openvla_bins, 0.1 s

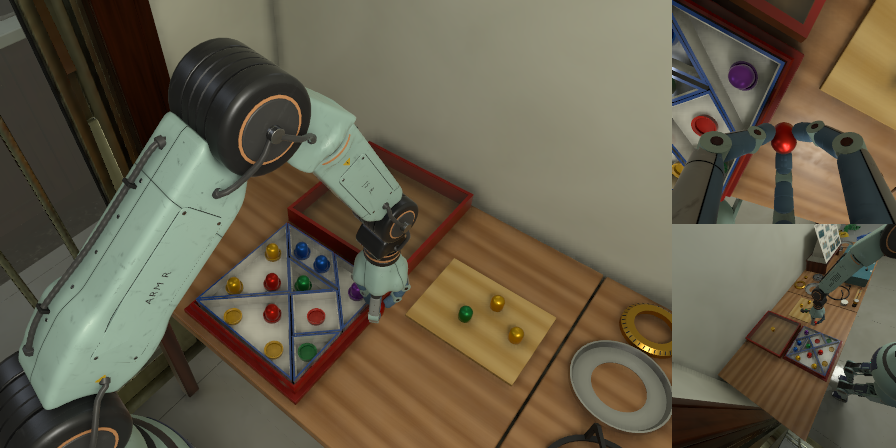R 76 145 993, 2 66 75, 73 50 -46, 21, tips 0 -18 146, 16 9 147, -17 9 146. Base. Camera 920, -1 -66 -75

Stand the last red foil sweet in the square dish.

106 127 130 128 127 125 12 128 128 128 128 128 128 128 128 128 128 128 128
